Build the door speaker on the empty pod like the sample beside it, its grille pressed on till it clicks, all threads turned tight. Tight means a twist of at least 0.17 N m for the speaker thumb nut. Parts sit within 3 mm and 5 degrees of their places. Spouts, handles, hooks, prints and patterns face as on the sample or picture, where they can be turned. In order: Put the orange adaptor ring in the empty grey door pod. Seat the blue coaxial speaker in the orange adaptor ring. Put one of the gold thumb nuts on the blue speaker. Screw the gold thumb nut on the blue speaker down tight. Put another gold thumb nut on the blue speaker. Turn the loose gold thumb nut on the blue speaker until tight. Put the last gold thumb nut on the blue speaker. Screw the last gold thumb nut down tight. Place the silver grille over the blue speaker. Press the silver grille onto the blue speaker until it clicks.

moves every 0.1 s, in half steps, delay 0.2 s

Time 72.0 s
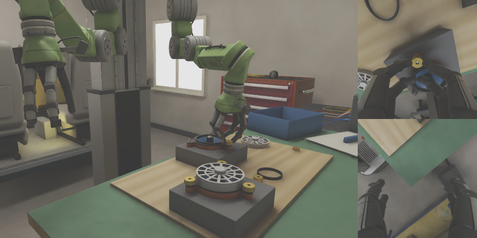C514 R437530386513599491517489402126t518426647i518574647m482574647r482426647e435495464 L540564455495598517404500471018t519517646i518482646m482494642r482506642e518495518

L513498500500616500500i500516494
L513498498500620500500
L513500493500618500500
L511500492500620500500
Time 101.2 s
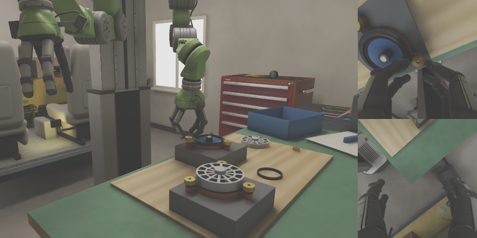C514 R437518386513599491517489402126t518426647i518574647m482574647r482426647e435481464 L508563462494598516407500462028t518522646i518478647m482478646r482522646e506486528

Lt500497500i500503500m500502500r500497500
L499504502t500495500i500505500m500504500r500495500
L499506502
L499506502t500495500i500505500m500504500r500495500
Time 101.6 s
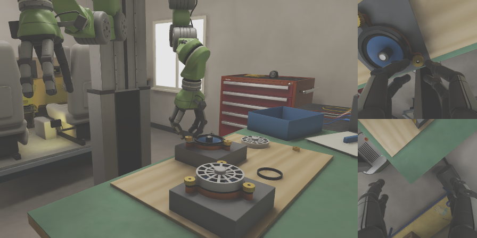C514 R437518386513599492517489402126t518426647i518574647m482574647r482426647e435481464 L508563462494598516407500462026t518521646i518479647m482479646r482521647e506486528

Lt500501500i500501500m500504500
Lt500499499i500502499m500501500r500499499
Lt500494498i500509497m500506498r500494498
L501500503500508500500t500489496i500514495m500511496r500488495
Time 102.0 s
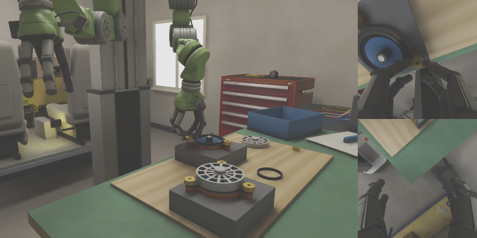C514 R437518386513599491517489402126t518426647i518574647m482574647r482426647e435481464 L508564462494598516407500462022t518519647i518481647m482484646r482515646e506487528

L503500504500524500500t500487495i500517493m500514494r500486494
L507498504500562500500
L512498504499596502500t500488496i500517494r500494498e494520503
Re499504497 L515498501499616502500m500505498e492528507
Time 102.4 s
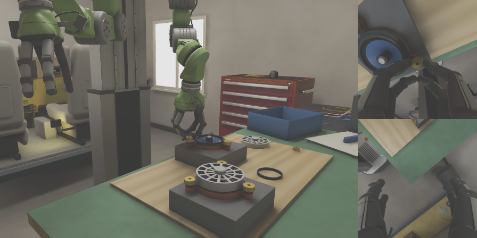C514 R437518386513599491517489402126t518426647i518574647m482574647r482426647e435481464 L509564462497598517402500482018t518517646i518482646m482493642r482506642e506487527

L514498499500620500500
L512498495498620499500
L511500492500620500500
L507500490500620500500
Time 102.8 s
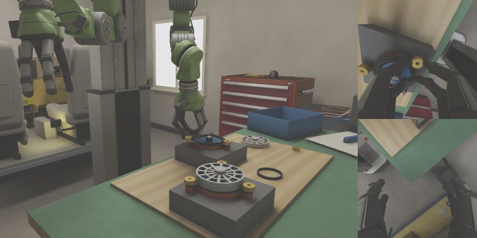C514 R437518386513599491517489402126t518426647i518574647m482574647r482426647e435482464 L512564462510599514420500560018t519517647i518483646m482493643r482505643e504493530

L506500489500620500500
L502500488500620500500
L500500487500622500500
L496500486500620500500
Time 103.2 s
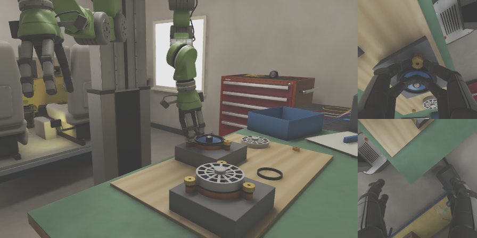C514 R437518386513599491517489402126t518426647i518574647m482574647r482426647e435482464 L514564459517599502493499600018t519517647i518483646m482493643r482505643e503498535

L493500487500620500500
L491500491500620500500
L489500492499620502500
L487500495499620502500
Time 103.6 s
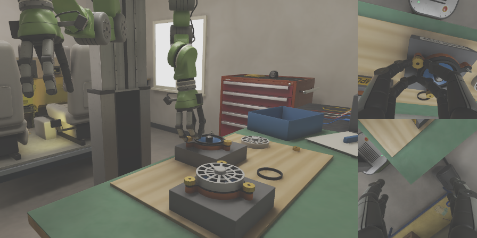C514 R437518386513599491517489402126t518426647i518574647m482574647r482426647e435482464 L513564455512599489570499571018t519517647i518483646m482493643r482505643e504502540

L485500499500620500500
L484500500498622499500
L485500503498622499500
L486500509500620500500
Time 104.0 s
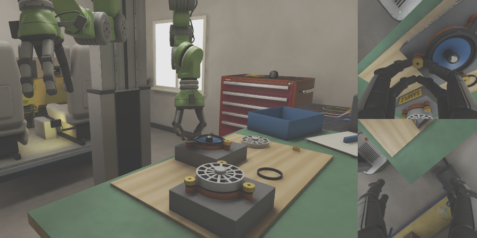C514 R437518386513599491517489402126t518426647i518574647m482574647r482426647e435482464 L509564454497599483599500483018t519517647i518483646m482493643r482505643e505504542

Re500498500 L487500511500620500500e507510483
L489500512500620500500
L492500514500620500500
L494500515500618500500
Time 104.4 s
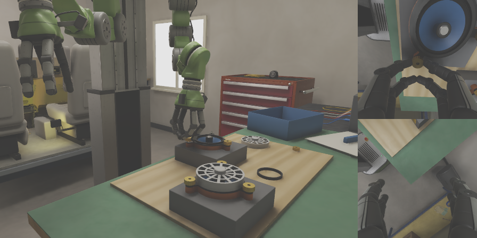C514 R437518386513599491517489402126t518426647i518574647m482574647r482426647e435482464 L506564456487599490561500420018t519517647i518483646m482493643r482505643e506506539

L496500516500612500500
L498500512500572500500
L499500506500530500500
hold
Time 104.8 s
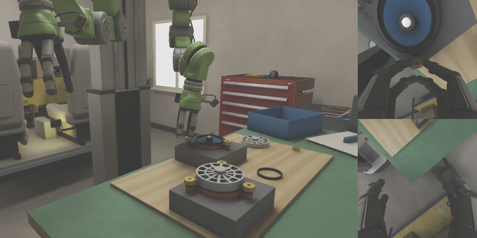C514 R437518386513599491517489402126t518426647i518574647m482574647r482426647e435482464 L506564459483599501493500400018t519517647i518483646m482493643r482505643e507506535

Li501515495m500504499r500497499
Lt500491497i500512496
L501500503499504502500t500497499i500504499m500501500r500499500
L500500504499508502500t500501500i500499500m500500499r500500499
L498498504502500501500t500501500i500499500m500499500r500501500
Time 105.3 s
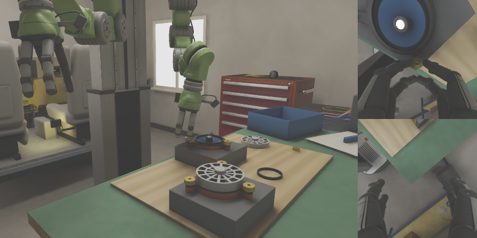C514 R437518386513599491517489402126t518426647i518574647m482574647r482426647e435482464 L506564459483599501490500400018t519517647i518482647m482493643r482505643e507506534

L499496502502480501500t500502500i500499500m500498500r500502500
L501494494500440500500t500502500i500498500m500497500r500503500
L503494490500402500500t500504500i500496500m500493501r500507501
L506494489500384500500m500491502r500511502
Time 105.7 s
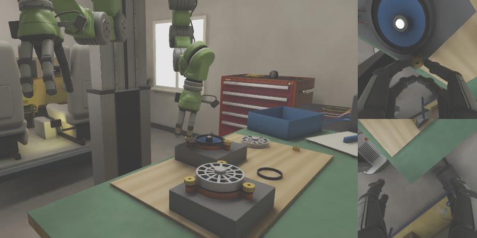C514 R437518386513599492517489402126t518426647i518574647m482574647r482426647e435482464 L505564458483598499506500400024t519520647i518480647m482491643r482507643e507506535

L507494490498380499500t500502500i500498500m500491503r500511503
L509496491498378499500m500493503r500509503
L510498494500380500500m500495502r500506502
L514498496499378502500
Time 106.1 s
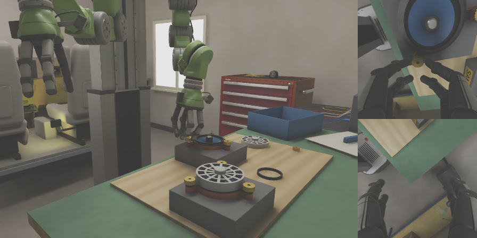C514 R437518386513599491517489402126t518426647i518574647m482574647r482426647e435482464 L507563456488599488571500430029t519523647i518477647m482482645r482517645e506505540

L514500499498380499500m500498500
L514500503498380499500
L513498505500378500500
L513498509500378500500e496490486
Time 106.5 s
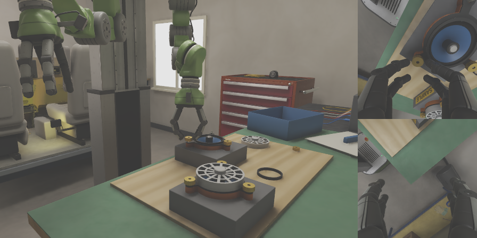C514 R437518386513599492517489402126t518426647i518574647m482574647r482426647e435482464 L510563454502598482600500507030t519523647i518477647m482478647r482522646e505504542

L512498511500380500500e496492482
L509498514500380500500
L508498515500378500500
L503498515498378499500
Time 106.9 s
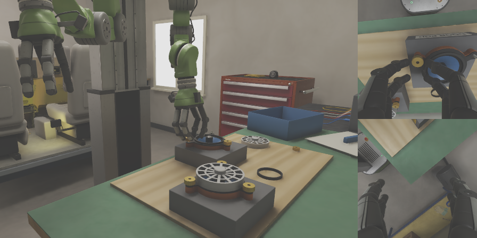C514 R437518386513599491517489402126t518426647i518574647m482574647r482426647e435482464 L513563456514598490560500580030t519523647i518477647m482478647r482522647e504501539

L499500518498378499500
L498500517500380500500
L495498518500380500500
L492498514500380500500
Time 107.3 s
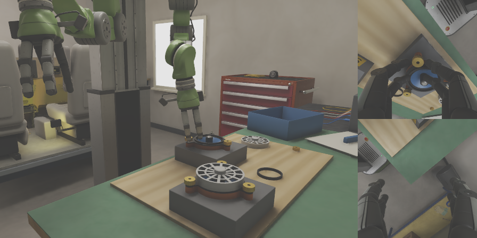C514 R437518386513599491517489402126t518426647i518574647m482574647r482426647e435482464 L514563459518598504478500598030t519523647i518477647m482478647r482522647e503496533

L491498513500378500500
L488498509500380500500
L486498509498378499500
L486500506498378499500e510484494
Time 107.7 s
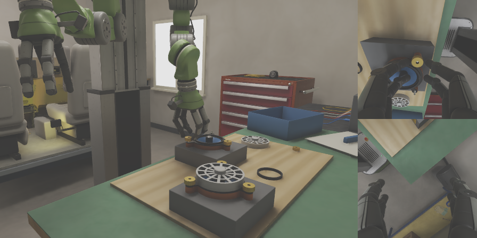C514 R437518386513599491517489402126t518426647i518574647m482574647r482426647e435482464 L512563462509598516412500547030t519523647i518477647m482478647r482522647e505490528

L486498501500388500500e510490499
L490498501500426500500e505494498
Le502496501
hold
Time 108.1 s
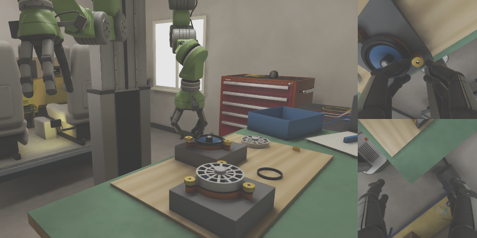C514 R437518386513599491517489402126t518426647i518574647m482574647r482426647e435481464 L508563462495598517405500469030t519523647i518477647m482478647r482522647e506487527

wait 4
L501498503
hold
hold
L501504503499500502500t500494500i500506500m500505500r500495500
L501506503497500501500
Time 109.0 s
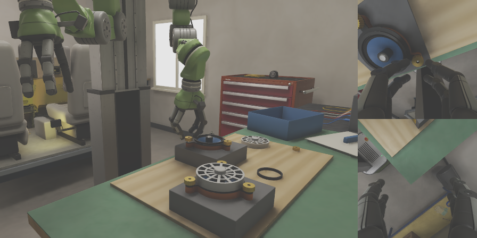C514 R437518386513599491517489402126t518426647i518574647m482574647r482426647e435481464 L508563462494598517407500464030t519523647i518477647m482478647r482522647e506487528

L501506503t500494500i500506500m500505500r500495500
Lt500498499i500502499m500502500r500498500
Lt500494498i500507497m500506498r500495498
Lt500490496i500513495m500511496r500489496
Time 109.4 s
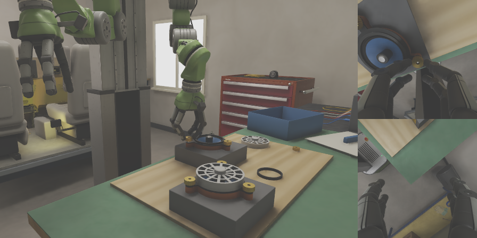C514 R437518386513599491517489402126t518426647i518574647m482574647r482426647e435481464 L508564462494599516407500464021t519519647i518482647m482483647r482517647e506487528

L501500503500508500500t500487495i500517493m500515494r500485494
L503498504500524500500m500511495
L509498505500562500500t500487495i500517494m500507497
L512500504500598500500
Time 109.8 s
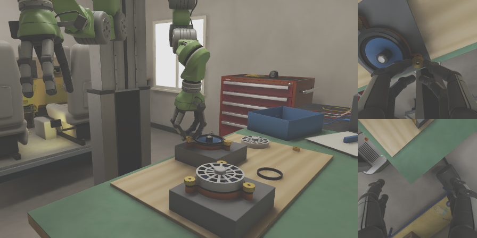C514 R437518386513599491517489402126t518426647i518574647m482574647r482426647e435481464 L508564462494599516405500468018t519517646i518483646m482493643r482507643e506488528

L515498501500616500500
L514498499500620500500
L514500496500620500500
L511500492500620500500
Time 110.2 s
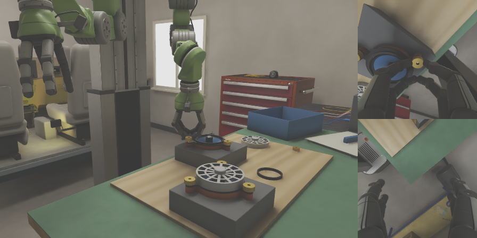C514 R437518386513599491517489402126t518426647i518574647m482574647r482426647e435481464 L511564462505599516406499535018t519517647i518483646m482494642r482506642e505491529

L509500491500620500500e494532524
Re499504497 L506500489500620500500e496534528
L504500488500620500500
L499498488500620500500
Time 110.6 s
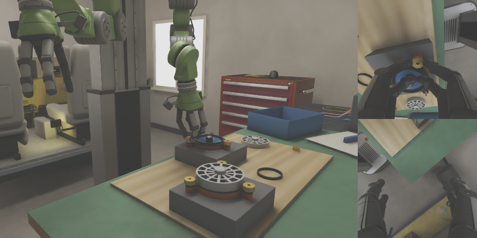C514 R437518386513599492517489402126t518426647i518574647m482574647r482426647e435482464 L514564460516599507464500593018t519517646i518483646m482494642r482506642e504497534

L497500489500622500500
L494500490500622500500
L491500491500622500500
L489500494500620500500
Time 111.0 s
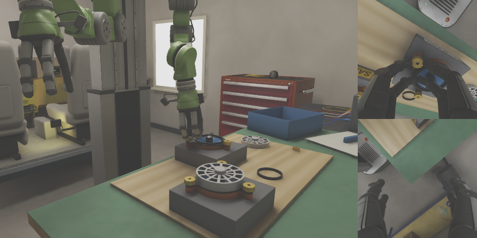C514 R437518386513599492517489402126t518426647i518574647m482574647r482426647e435482464 L513564456515599493547499588018t519517646i518483647m482494642r482506642e504502539

L486500497500620500500
L485500499500622500500
L486500501500622500500
L486500506500622500500
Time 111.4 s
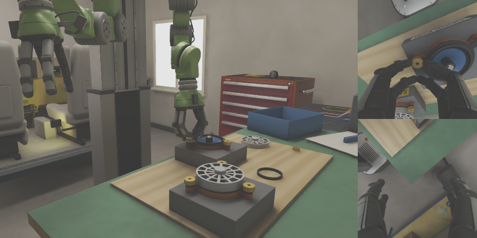C514 R437518386513599492517489402126t518426647i518574647m482574647r482426647e435482464 L511564454504599484597499523018t519517646i518483647m482494642r482506642e505504542

L486500509498620499500
L487500511500620500500
L490500515500620500500
L493500517500620500500
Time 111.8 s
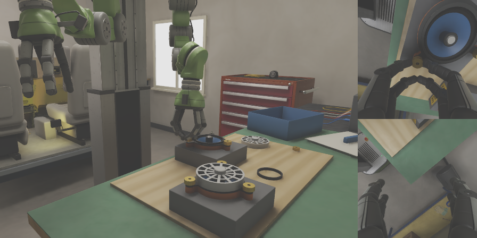C514 R437518386513599491517489402126t518426647i518574647m482574647r482426647e435482464 L507564455491599486581499441018t519517646i518483647m482494642r482506642e506505540

L496500516500620500500
L498500517500614500500
L500498513499574502500
hold
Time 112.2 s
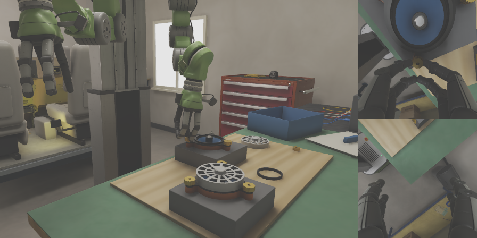C514 R437518386513599491517489402126t518426647i518574647m482574647r482426647e435482464 L506564458483599498509500400018t519517646i518483647m482494642r482506642e507505535

L501500503500504500500
hold
hold
L500500504500506500500t500491497i500513495m500504499r500496499
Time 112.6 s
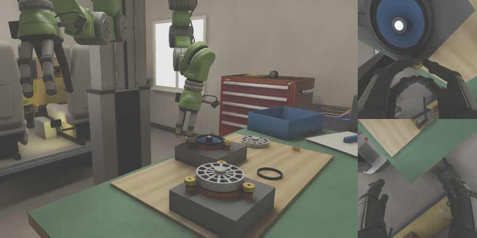C514 R437518386513599491517489402126t518426647i518574647m482574647r482426647e435482464 L506564459483599502487500401018t519517647i518483647m482494642r482506642e507505535

L500500504500510500500t500497499i500505499m500501500r500499500
L499498502500498500500t500501500i500499500m500499500r500501500
L500496500500478500500t500501500i500499500r500501500
L500496496500438500500t500502500i500498500m500498500r500502500
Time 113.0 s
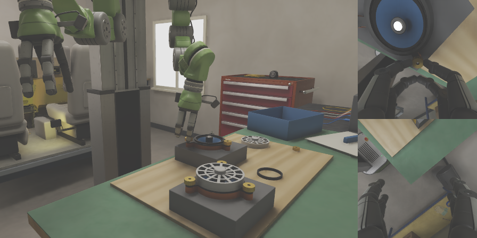C514 R437518386513599491517489402126t518426647i518574647m482574647r482426647e435482464 L506564459483599503483500401019t519518647i518483647m482493643r482507643e507505534

L500496491500402500500t500502500i500498500m500497500r500503500
L504496488500382500500t500504500i500496500m500496500r500504500
L507494488500378500500e494504524
L509496491500378500500t500501500m500492502r500508502e495504522
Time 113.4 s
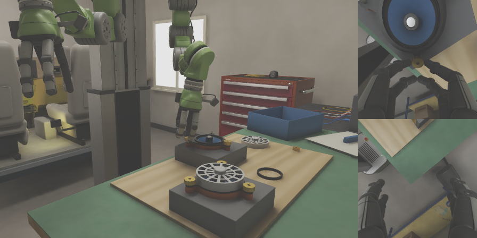C514 R437518386513599492517489402126t518426647i518574647m482574647r482426647e435482464 L506564457485599493543500410025t519521647i518480647m482490643r482510643e507505538

L511496492500378500500m500491503r500509503e494500520
L514498496498378499500m500491503r500509503e494496515
L514498499498378499500m500494502r500506502e494498508
Re500502500 L514500503500378500500e494492503
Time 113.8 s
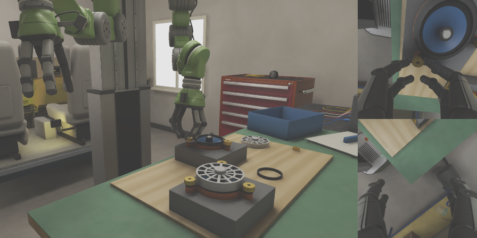C514 R437518386513599492517489402126t518426647i518574647m482574647r482426647e435482464 L508563455494599484593500464029t519523647i518477647m482483645r482517645e505505542

L515498506500376500500
L513498509500378500500r500501500
L512500511500378500500m500499500r500501500
L509498514498378499500
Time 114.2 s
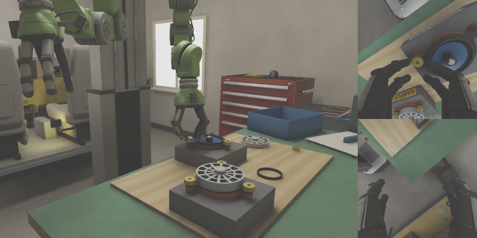C514 R437518386513599492517489402126t518426647i518574647m482574647r482426647e435482464 L512563455508599485588500548029t519522647i518477647m482479646r482521646e504503541

L508498515498376499500
L504500518500376500500
L500498516500378500500
L498498517500376500500
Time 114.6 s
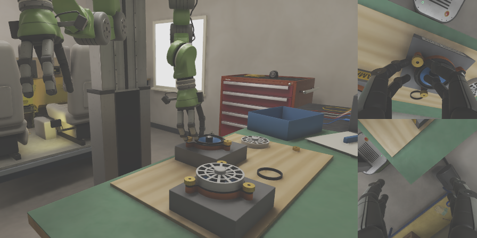C514 R437518386513599491517489402126t518426647i518574647m482574647r482426647e435482464 L514563458517598498510500600029t519522647i518477647m482478646r482522646e504498536

L495498518500378500500
L491500516500378500500
L489498512498376499500
L488498509500378500500
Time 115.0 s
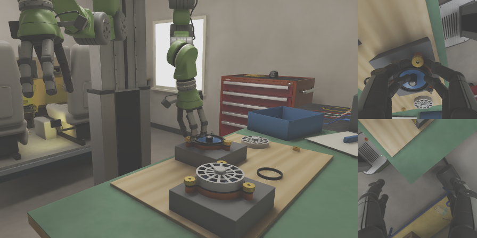C514 R437518386513599491517489402126t518426647i518574647m482574647r482426647e435482464 L513563461514598511439500579029t519522647i518477647m482478646r482522646e504492530

L487498507500378500500e509484487
L486498504500378500500
L486498501500384500500
L490498501500426500500
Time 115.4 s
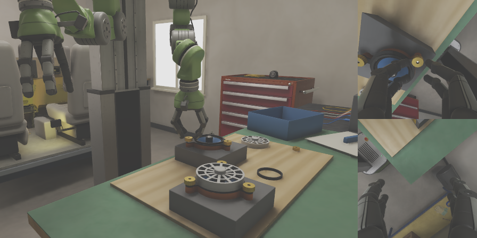C514 R437518386513599491517489402126t518426647i518574647m482574647r482426647e435482464 L510563463501598518400500504029t519522647i518477647m482478646r482522646e506488528

L496500503500470500500
hold
hold
L498504504t499496499i500504499m500502500r500498500
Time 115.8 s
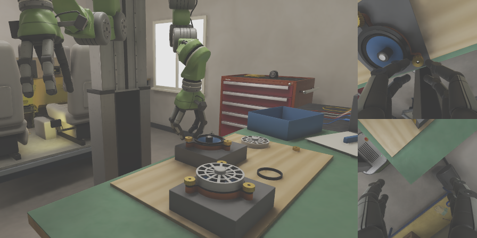C514 R437518386513599491517489402126t518426647i518574647m482574647r482426647e435482464 L508563462493598516408500460029t519522647i518477647m482478646r482522646e506486528

L498506504498500499500t499494499i500506499m500504500r500495500
L499506502t500494500i500506500
Lt500496500i500505500m500504500r500495500
Lt500501500i500499500m500504500r500496500
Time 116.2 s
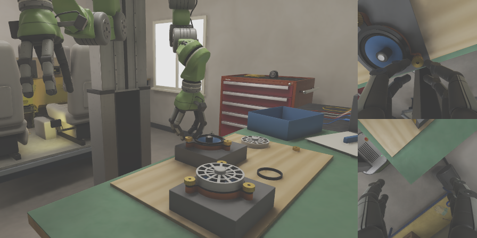C514 R437518386513599492517489402126t518426647i518574647m482574647r482426647e435482464 L508564462493599516408500460022t518519646i518481646m482480646r482519646e506487528

L500500504500502500500t500498499i500503499m500502500r500498500
L501500503500510500500t500493497i500510496m500507497r500493497
L503500504500526500500t500488496i500516494m500512495r500488495
L507498504500562500500t500487495i500518493m500513494r500486494
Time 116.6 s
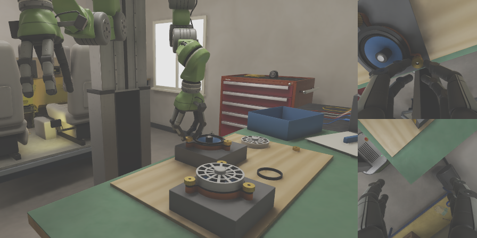C514 R437518386513599491517489402126t518426647i518574647m482574647r482426647e435482464 L508564462494599516408500461021t518518647i518481647m482484646r482515646e506487528

L512498504500598500500t500488496
L515498501500616500500r500495498
L514498499499620502500m500504499
L514498496499620502500
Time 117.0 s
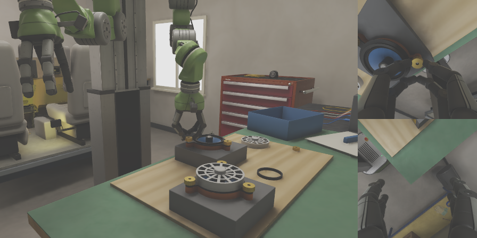C514 R437518386513599491517489402126t518426647i518574647m482574647r482426647e435482464 L510564462502598517401500511018t518517646i518482646m482493642r482506642e505489528

L511500492500622500500e493532521
L508498489498622499500
L506498489500620500500
L504498488500620500500
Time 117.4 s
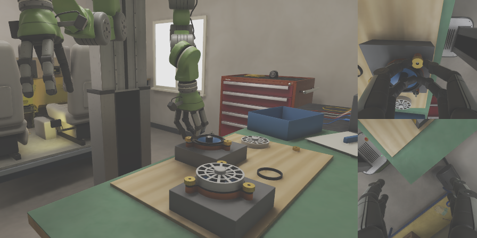C514 R437518386513599491517489402126t518426647i518574647m482574647r482426647e435483464 L513565461514599510443500582018t518517647i518483646m482493643r482506642e504496532

L500500487500622500500
L496500486500622500500
L493498487500620500500
L491498491500622500500
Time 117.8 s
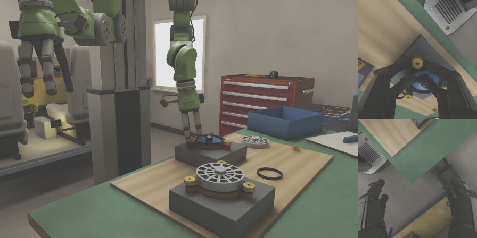C514 R437518386513599492517489402126t518426647i518574647m482574647r482426647e435483464 L514565457516599496525500597018t518517647i518483646m482493643r482506642e504500538

L489500492499622502500
L487500495499622502500
L485500499500622500500
L486500501498620499500
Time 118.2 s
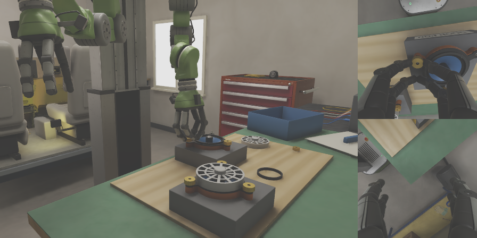C514 R437518386513599491517489402126t518426647i518574647m482574647r482426647e435483464 L512565455507599485590500544018t518517647i518483646m482493643r482506642e505503541

L484500505500622500500
L486498509500620500500
L487500511500622500500
L489500512500622500500
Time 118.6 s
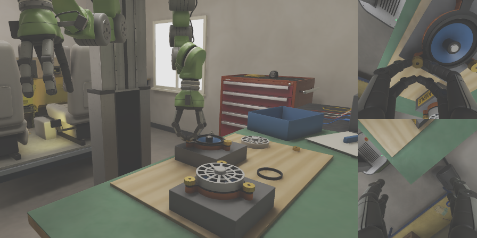C514 R437518386513599491517489402126t518426647i518574647m482574647r482426647e435483464 L508565455494599485592500462018t518517647i518483646m482493643r482506642e506505541

L491500516500620500500
L495500518500620500500
L498498517499614502500
L499498511500574500500
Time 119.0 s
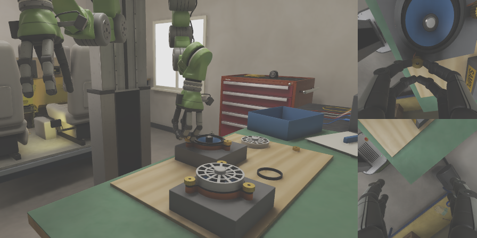C514 R437518386513599491517489402126t518426647i518574647m482574647r482426647e435483464 L506565458484599496521500402018t518517647i518483646m482493643r482506642e507505537

L499500506500530500500
hold
hold
L501498503500506500500t500491497i500513496m500503499r500497499
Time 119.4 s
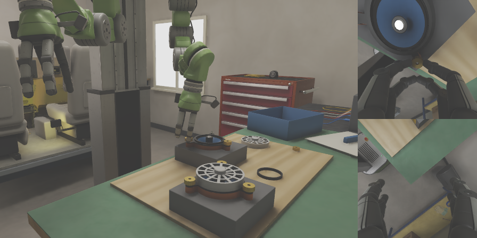C514 R437518386513599491517489402126t518426647i518574647m482574647r482426647e435483464 L506565459483599502488500401018t518517647i518483646m482493643r482506642e507505534

L500498504500508500500t500497499i500504499m500501500r500499500
L501498503500498500500t500501500i500499500m500499500r500501500
L500496500502478501500t500501500i500499500m500499500r500501500
L500496496502440501500t500502500i500498500m500498500r500502500
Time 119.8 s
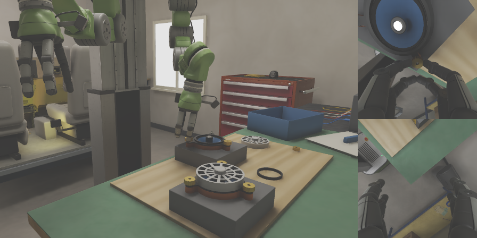C514 R437518386513599492517489402126t518426647i518574647m482574647r482426647e435483464 L506565459483599503485500401019t518517647i518482647m482493643r482506643e507505534

L502494492500402500500t500502500i500498500m500497500r500503500
L506494489498382499500t500504500i500496500m500493501r500507501
L507494490498378499500m500491502r500510502
L509496491500378500500t500502500i500499500m500491503r500511503
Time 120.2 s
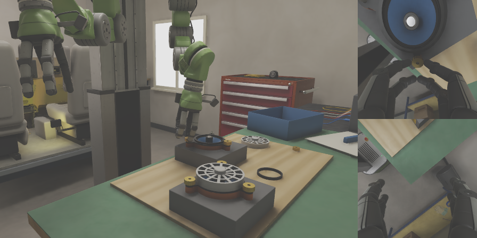C514 R437518386513599492517489402126t518426647i518574647m482574647r482426647e435483464 L506564457484599495534501406024t518520647i518480647m482490643r482509643e507505538

L511498492500378500500m500493503
L514498494498376499500m500495502r500506502
L514500499498376499500
L514500503500378500500
